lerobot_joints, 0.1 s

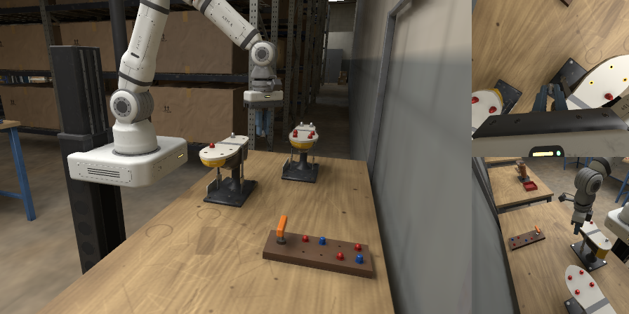R joints -2 16 115 0 49 -129, 510 17 233, 1 0 -100, -75 -66 -1, 13. Torso joints 524. Camera 717 -894 442, -29 91 -30, 95 31 0
{"j1.pos": -2.2, "j2.pos": 15.6, "j3.pos": 115.2, "j4.pos": -0.1, "j5.pos": 48.7, "j6.pos": -129.0, "grip.pos": 12, "t1.pos": 524.1}

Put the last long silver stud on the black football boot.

{"j1.pos": -8.0, "j2.pos": 10.2, "j3.pos": 120.9, "j4.pos": 0.6, "j5.pos": 48.8, "j6.pos": -140.0, "grip.pos": 0, "t1.pos": 524.0}
